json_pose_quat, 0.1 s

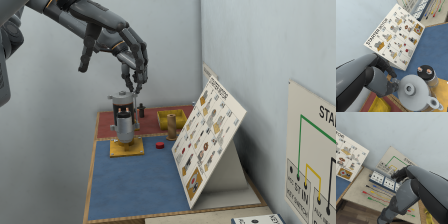R 502 -220 1285, 0 0 -100, 100 0 0, 96, tips 17 -13 122, 29 106 123, 6 107 125, -18 107 121. L 443 438 1064, 1 0 -100, -91 41 -1, 2, tips 17 -34 123, 25 -62 125, 6 -43 75, -13 -40 67. Base. Camera 675 -1080 1461, -7 95 -31, 100 6 -5
{"right": {"position": [0.502, -0.220, 1.285], "rotation": [0.000, -0.707, -0.707, 0.000], "gripper": 0.096, "thumb": [0.017, -0.013, 0.122], "index": [0.029, 0.106, 0.123], "middle": [0.006, 0.107, 0.125], "ring": [-0.018, 0.107, 0.121]}, "left": {"position": [0.443, 0.438, 1.064], "rotation": [0.005, -0.542, 0.840, -0.005], "gripper": 0.002, "thumb": [0.017, -0.034, 0.123], "index": [0.025, -0.062, 0.125], "middle": [0.006, -0.043, 0.075], "ring": [-0.013, -0.040, 0.067]}, "base": [0.000, 0.000, 0.000]}

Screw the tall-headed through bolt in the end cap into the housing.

{"left": {"position": [0.445, 0.437, 1.063], "rotation": [0.004, -0.402, 0.916, -0.005], "gripper": 0.000, "thumb": [0.017, -0.037, 0.124], "middle": [0.006, -0.044, 0.074]}}
